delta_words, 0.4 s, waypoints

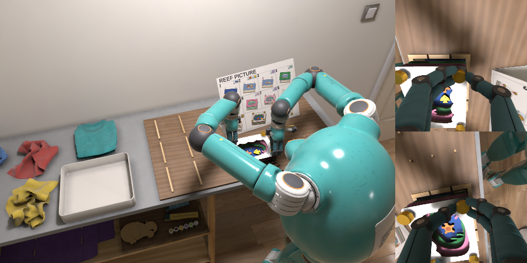R 298 1074 954, 1 100 -1, 12 -1 -99, 15, tips 0 -16 145, 12 16 146, -12 17 147. L 110 1074 1020, 0 100 0, -20 0 98, 14, tips 0 15 144, 12 -15 146, -12 -18 146. Base. Camera 1174, -3 71 71, 100 4 0

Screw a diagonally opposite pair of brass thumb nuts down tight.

R right 2 up 1 tipaway 1 cw 55 tipright 1 close 15t500524487i500482492m500478491 L right 2 cw 55 close 14t500483492i500512495m500516494 B500500500
